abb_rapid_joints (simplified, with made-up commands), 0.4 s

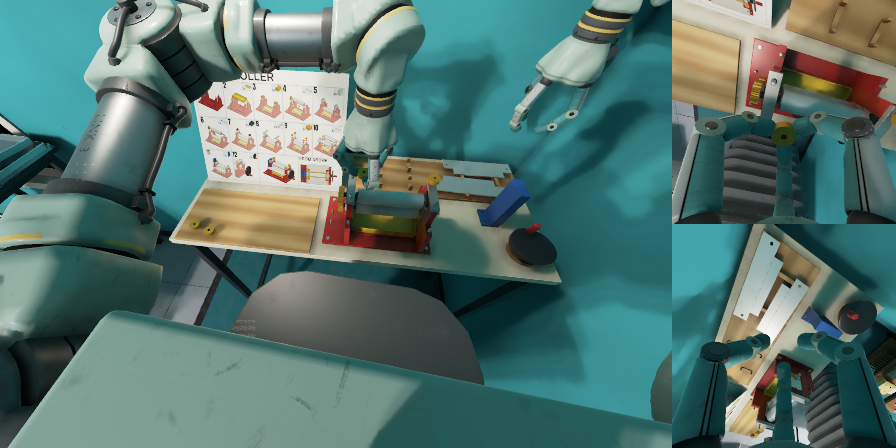R joints 117 29 -122 52 -96 111 -23, 623 -317 231, 0 0 -100, -100 -6 0, 36, tips 0 -26 147, 23 13 146, -23 13 147. L joints 104 16 -89 102 -114 113 8, 449 16 177, 2 0 -100, 75 -66 1, 20, tips 0 19 132, 16 -9 132, -15 -8 132. Torso joints 307. Base. Camera 98 12 510, 56 10 -83, 18 -98 0
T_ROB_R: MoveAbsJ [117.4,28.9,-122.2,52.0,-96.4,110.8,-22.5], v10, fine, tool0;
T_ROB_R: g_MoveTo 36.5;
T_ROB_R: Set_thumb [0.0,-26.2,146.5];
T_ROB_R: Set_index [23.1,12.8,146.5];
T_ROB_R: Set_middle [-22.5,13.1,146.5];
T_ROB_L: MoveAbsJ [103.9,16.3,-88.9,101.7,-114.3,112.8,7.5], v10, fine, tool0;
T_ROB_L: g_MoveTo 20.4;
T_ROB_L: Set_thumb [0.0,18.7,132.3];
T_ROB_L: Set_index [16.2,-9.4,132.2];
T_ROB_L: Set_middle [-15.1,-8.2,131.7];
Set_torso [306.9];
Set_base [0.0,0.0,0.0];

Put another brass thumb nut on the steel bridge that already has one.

T_ROB_R: MoveAbsJ [117.4,29.0,-122.2,52.1,-96.4,110.7,-22.4], v10, fine, tool0;
T_ROB_R: g_MoveTo 36.6;
T_ROB_R: Set_thumb [0.0,-26.3,146.2];
T_ROB_R: Set_index [23.5,12.9,146.6];
T_ROB_R: Set_middle [-22.9,13.2,146.7];
T_ROB_L: MoveAbsJ [106.6,-3.0,-90.2,85.1,-110.7,110.0,-12.7], v300, fine, tool0;
T_ROB_L: g_MoveTo 5.6;
T_ROB_L: Set_thumb [0.0,15.6,131.1];
T_ROB_L: Set_index [10.3,-5.8,128.9];
T_ROB_L: Set_middle [-11.0,-5.7,129.7];
Set_base [0.1,0.0,0.0];
